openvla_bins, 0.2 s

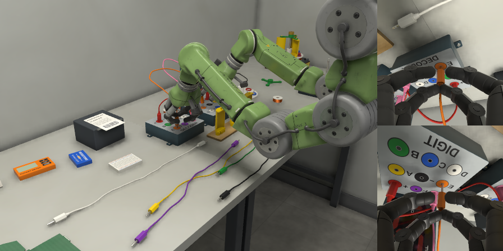R 65 -110 1311, -56 67 48, -21 44 -87, 12, tips 18 -14 131, 18 14 130, -18 7 144, -18 -4 141. L -30 -23 1143, -18 62 76, -93 15 -34, 12, tips 18 14 131, 18 -14 130, -18 -7 143, -18 6 144. Base. Camera 560, 0 -90 -43

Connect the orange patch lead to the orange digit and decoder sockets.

129 128 128 129 128 128 23 128 128 128 128 128 128 128 128 128 128 128 128 128 128 128 128 128 128 24 128 128 128 128 128 128 128 128 128 128 128 128 128 128 128
